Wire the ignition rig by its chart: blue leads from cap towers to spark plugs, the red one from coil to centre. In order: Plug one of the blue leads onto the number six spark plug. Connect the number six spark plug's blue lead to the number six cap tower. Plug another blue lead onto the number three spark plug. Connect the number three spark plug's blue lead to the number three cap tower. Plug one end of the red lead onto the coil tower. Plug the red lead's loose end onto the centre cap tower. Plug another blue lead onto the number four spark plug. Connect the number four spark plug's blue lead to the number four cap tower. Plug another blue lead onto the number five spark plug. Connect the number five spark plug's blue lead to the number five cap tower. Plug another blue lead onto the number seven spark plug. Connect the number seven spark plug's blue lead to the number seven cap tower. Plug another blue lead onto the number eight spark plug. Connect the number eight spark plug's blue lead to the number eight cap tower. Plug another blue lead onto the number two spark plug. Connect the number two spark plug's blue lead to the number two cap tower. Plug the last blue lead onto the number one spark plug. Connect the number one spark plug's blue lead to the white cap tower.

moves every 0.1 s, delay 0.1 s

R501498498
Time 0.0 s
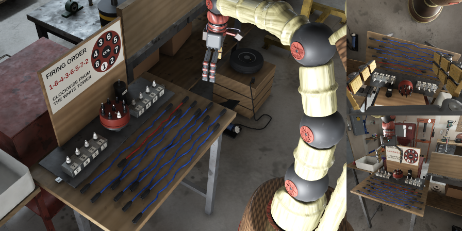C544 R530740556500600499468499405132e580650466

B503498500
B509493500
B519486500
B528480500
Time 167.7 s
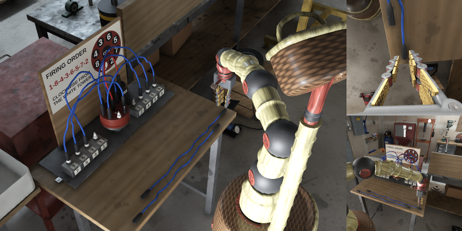C544 R552839617504600505422500562024e566727518

R500507498
R500516497500499500500
R500524496500498500500
R500528497
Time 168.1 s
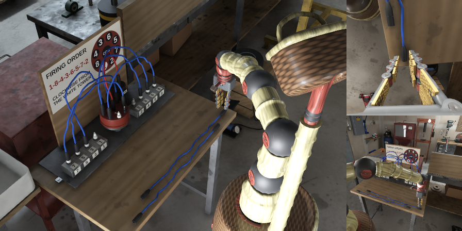C544 R552845616504600505421501561024e565729520

R500525498501499500500
R500518499
R501508499
R501502499
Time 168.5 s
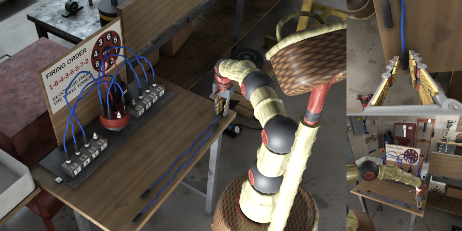C544 R551853616504600505420500560024e565733522

hold
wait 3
R500497498
R500497497
hold
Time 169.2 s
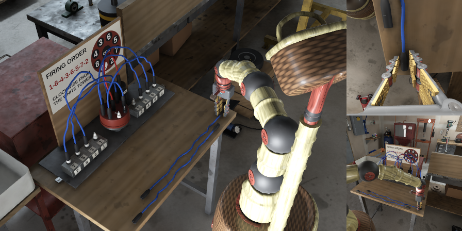C544 R551853616504600505420500560024e565732521

hold
hold
R501498499500500500476
hold
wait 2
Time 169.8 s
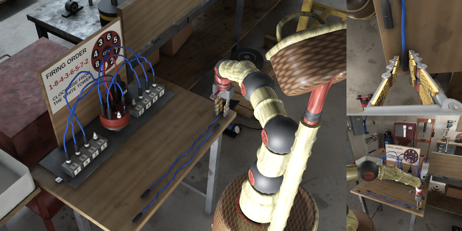C544 R552853615504600505420500560022e565732521

hold
hold
hold
hold
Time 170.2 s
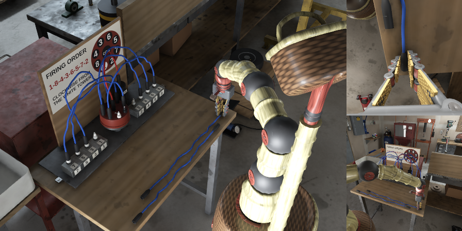C544 R552853615504600505420500560017e565732521

hold
hold
R500497499
R500489499500500501500
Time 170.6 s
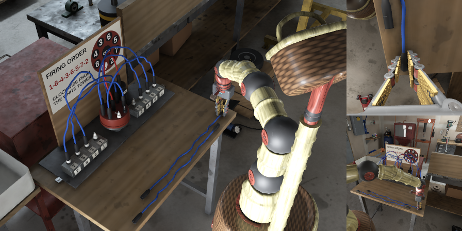C544 R552853615504600505420500560016e565732521

R497480499500502502500
R485471498498507509500
R471470497494512516500
R460474497492515524500
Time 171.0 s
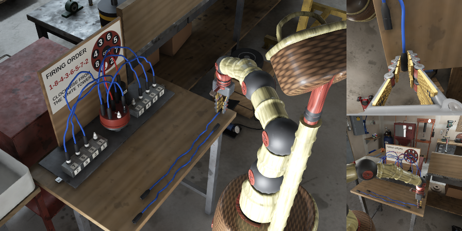C544 R546844615494600503426494567016e566729520

R453481497490517528500
R451484497489518531500
R451482498488518532500
R451482497488517533500
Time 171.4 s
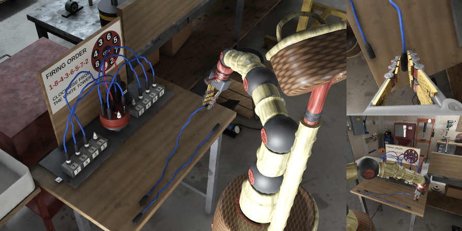C544 R529838615461592496447481583016e568729524

R451482497489516533500
R451483497489516533500
R451482498488516533500
R451482499488517533500
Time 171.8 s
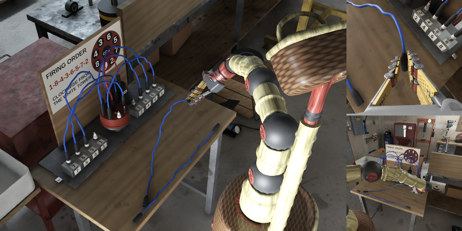C544 R509831614425566496476478595016e569733526

R451482498488517532500e494516504
R450481498490517531500
R448481498491516529500
R448486500492515524500
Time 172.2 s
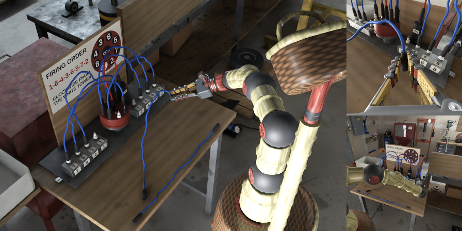C544 R486823614404525511509491599016e565739527

R447491503494512519500
R449497506497508512500
R452502507498505507500
R455504508
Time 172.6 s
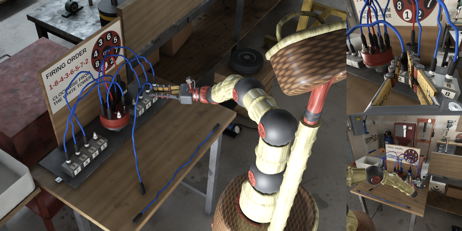C544 R467822617403509521521499598016e556745528

R457505507
R464504506
R474503504
R487501502
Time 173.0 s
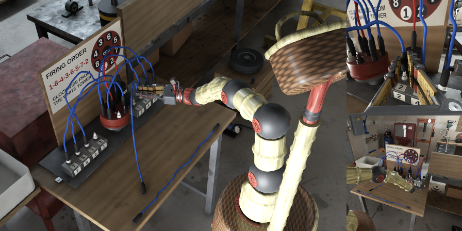C544 R451824620403507522522500598016e548750532

R495499499
hold
hold
hold
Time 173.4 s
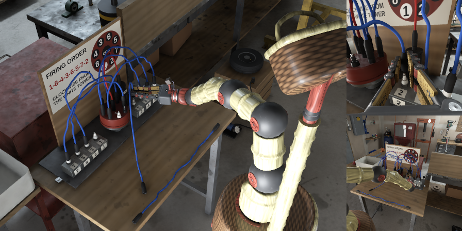C544 R449825620403507522522500597016e547750532

R500500499
R500506499
R499512499
R500516499
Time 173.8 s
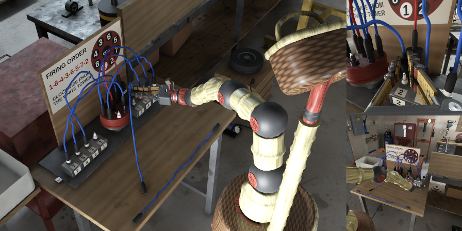C544 R449827620403507522522500598016e547752533

R500517499500500499500
R502519497500500498500
R502525497499501495500
R502527497498501495500
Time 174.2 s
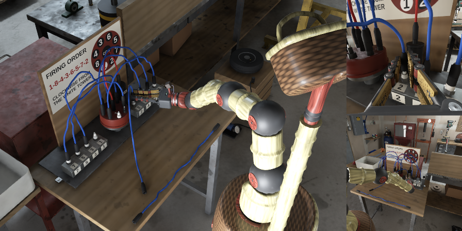C544 R449832620403507522522500598016e546755535

R503532496498501493500
R503532496
R503527496
R502520497497501494500
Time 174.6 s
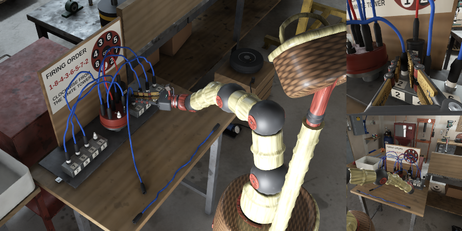C544 R449833620403507522522499598016e545757536

R502512498497500495500
R501503499498500497500
R501496499499500499500
R501495499
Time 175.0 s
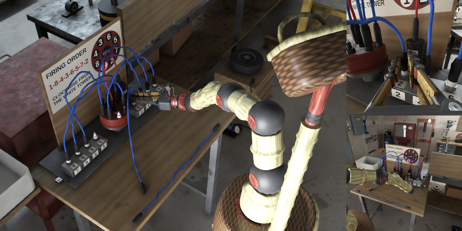C544 R449833620403507522522500598016e546755535

hold
hold
R501495499500500500510
R501495499500500500509
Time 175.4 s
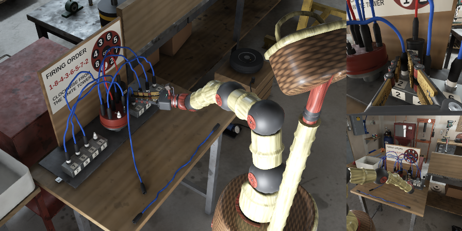C544 R449833620403508522522500598016e546755535

hold
hold
R501498499
Re497496506
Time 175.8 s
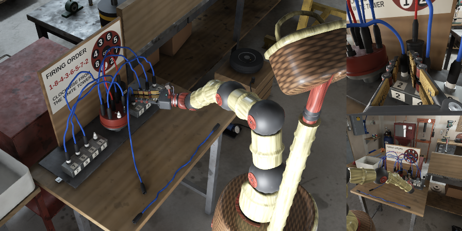C544 R449832620403508522522500598025e546754535

R505496498
R515492495
R525485489503499499500
R532477481508496496500
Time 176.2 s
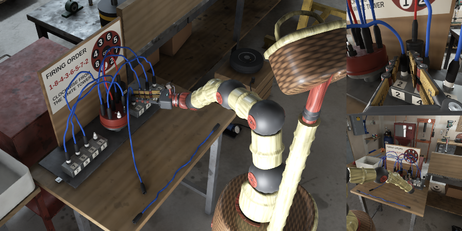C544 R454830619403508522522499598025e549750533

R527475473517491492500
R515481466526485488500
R503489462532481486500
R498493461535479486500
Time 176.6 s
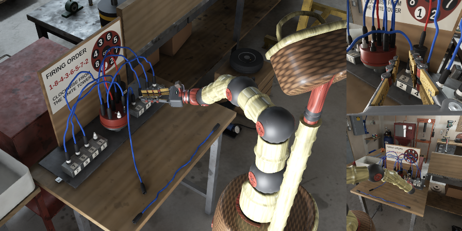C544 R461823608402516512507472596025e555740526

R498492461536478487500
R500491461536477489500
R501491462535476490500
R500492463534475491500
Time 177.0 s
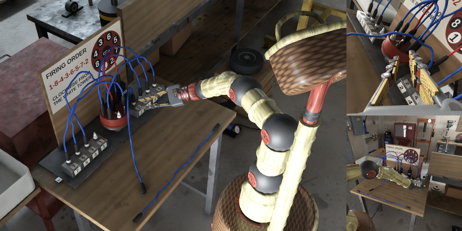C544 R460820593405531494474432569025e556734518

R499493464534474492500
R499495464534472493500
R500496464533471494500
R500497465532471495500
